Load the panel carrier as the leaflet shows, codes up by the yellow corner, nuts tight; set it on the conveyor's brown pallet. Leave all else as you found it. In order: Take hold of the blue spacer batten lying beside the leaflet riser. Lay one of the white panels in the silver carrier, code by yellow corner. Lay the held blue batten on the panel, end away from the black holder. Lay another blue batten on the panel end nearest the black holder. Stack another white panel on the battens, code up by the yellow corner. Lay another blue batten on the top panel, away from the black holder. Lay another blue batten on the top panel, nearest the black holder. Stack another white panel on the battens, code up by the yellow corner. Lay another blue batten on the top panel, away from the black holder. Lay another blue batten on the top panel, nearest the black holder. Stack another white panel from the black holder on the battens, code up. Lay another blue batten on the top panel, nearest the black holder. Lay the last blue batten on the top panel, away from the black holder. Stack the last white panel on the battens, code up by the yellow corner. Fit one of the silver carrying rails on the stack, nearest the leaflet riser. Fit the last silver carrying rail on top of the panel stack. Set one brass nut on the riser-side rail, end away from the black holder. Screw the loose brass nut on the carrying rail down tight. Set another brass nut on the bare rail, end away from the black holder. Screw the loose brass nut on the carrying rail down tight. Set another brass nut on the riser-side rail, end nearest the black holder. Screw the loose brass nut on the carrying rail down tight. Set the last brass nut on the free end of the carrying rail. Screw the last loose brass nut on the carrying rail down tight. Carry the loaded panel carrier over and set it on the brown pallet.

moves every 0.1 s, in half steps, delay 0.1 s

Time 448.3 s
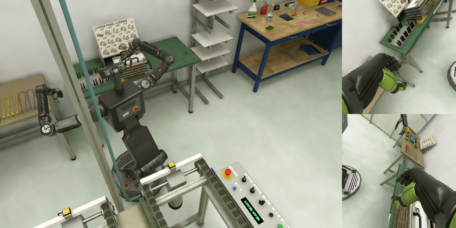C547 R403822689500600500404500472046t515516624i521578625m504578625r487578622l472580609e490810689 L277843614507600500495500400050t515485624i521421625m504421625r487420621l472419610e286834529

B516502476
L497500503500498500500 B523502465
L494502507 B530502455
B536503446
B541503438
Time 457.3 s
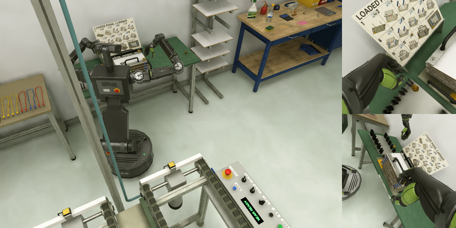C547 R448822726500600500412500548046t515516624i521578625m504578625r487578622l472580609e510810665 L329845774521598502508500400006t517463621i521444623m504439624r488442622l472440610e266838713

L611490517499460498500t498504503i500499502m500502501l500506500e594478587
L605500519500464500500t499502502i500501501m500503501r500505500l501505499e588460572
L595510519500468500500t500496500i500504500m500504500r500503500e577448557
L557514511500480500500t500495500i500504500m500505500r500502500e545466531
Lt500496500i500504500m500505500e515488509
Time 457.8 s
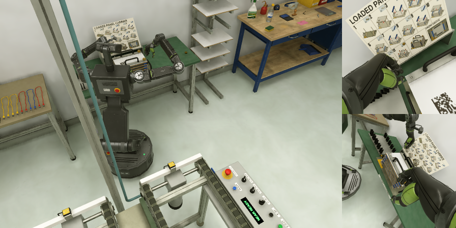C547 R449822726500600500412500548046t515516624i521578625m504578625r487578622l472580609e510810665 L354846780519598507538500407003t515464624i521446625m504444625r488449622l473447609e287829730

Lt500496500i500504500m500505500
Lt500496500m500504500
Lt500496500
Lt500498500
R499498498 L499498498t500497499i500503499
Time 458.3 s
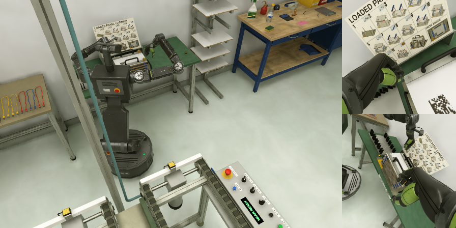C547 R448822726500600500412500548046t515516624i521578625m504578625r487578622l472580609e510810665 L354846780519598508538500407000t515460625i521448626m504450625r488449622l473447609e287829730

Lt500502499i500497500m500495500r500495501l499495501
Lt500512500i500488500m500486500r500485501l498486501
Lt500519500i500480500m500478501r500480501l500479500
Lt500517500i500481500m500483500r500487499
Lt500510500m500490500r500491499l501490499
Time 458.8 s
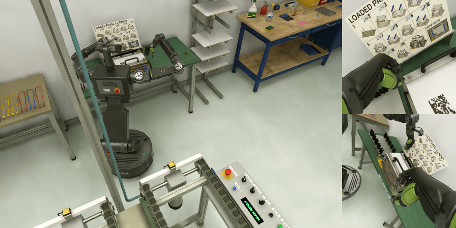C547 R448822726500600500412500548046t515516624i521578625m504578625r487578622l472580609e510810665 L354846780519598508538500407030t515476624i521431626m504430626r487431622l472428609e287829730

hold
Li500499500l500499500
hold
Lr500499500
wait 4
L495498498
hold
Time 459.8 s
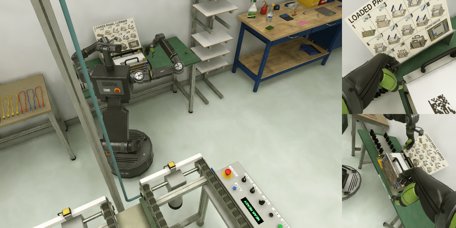C547 R449822726500600500412500548046t515516624i521578625m504578625r487578622l472580609e510810665 L354846780519598508538500407038t515480624i521426626m504427625r487426622l472424609e286829730

hold
hold
B496500505
B484500518
B468499536
